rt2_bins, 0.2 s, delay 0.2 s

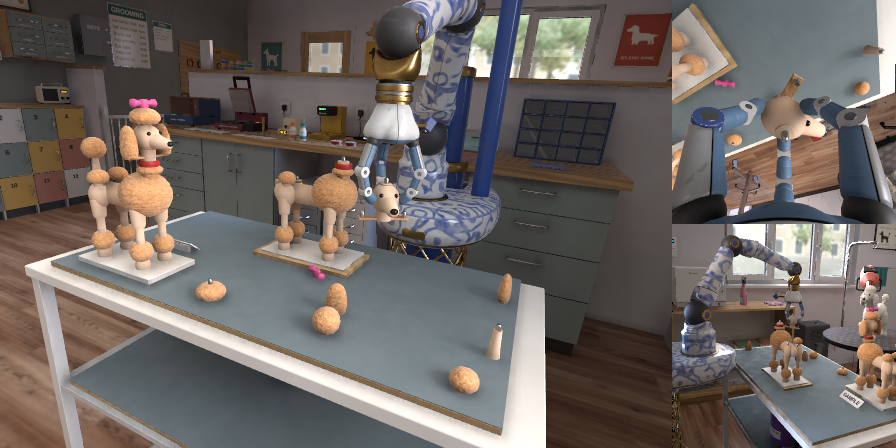R 544 62 228, 1 1 -100, 84 55 1, 45, tips 0 -32 146, 25 14 146, -27 15 146. Base. Camera 1176 278 385, -85 -42 -31, -45 89 5

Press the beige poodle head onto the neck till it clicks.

0 112 111 143 129 129 157 201 128 128 128 128 128 128 128 128 128 128 128 128
